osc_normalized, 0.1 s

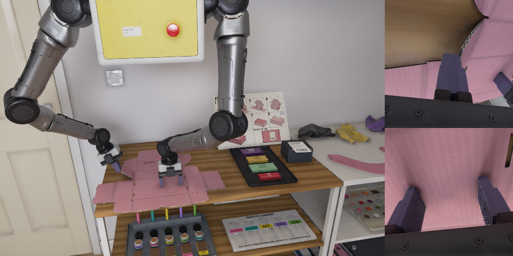R 155 -8 15, 0 0 -100, 13 -99 0, 70. L 229 234 56, 5 -35 -94, 13 -93 35, 0. Base. Camera -875 -98 677, 93 -1 -37, -2 -100 -3

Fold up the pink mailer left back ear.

[0.000, 0.000, 0.000, 0.000, 0.000, 0.000, -0.49, 0.012, -0.078, 0.020, 0.066, 0.006, -0.001, 1.00, 0.000, 0.000, 0.000]
